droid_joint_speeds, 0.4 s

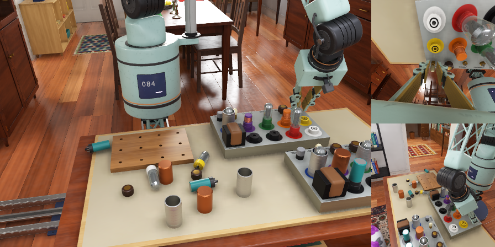R joints -34 51 96 25 59 -154, 548 492 93, -51 10 -86, -18 -98 0, 25. Torso joints 154. Base. Camera 1453 -40 617, -85 12 -52, 16 99 -3

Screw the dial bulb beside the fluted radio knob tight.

[-0.21, -0.27, 0.39, -0.35, -0.73, 0.39, 0.86, 0.000, 0.000, 0.000, 0.000]
